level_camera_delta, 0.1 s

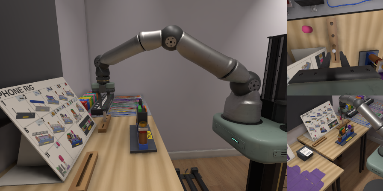R -207 218 814, 0 100 0, 100 0 8, 30. Base. Camera 1129, 0 20 98, 100 1 0

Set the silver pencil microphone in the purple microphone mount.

R497507504500499500500 B500500500
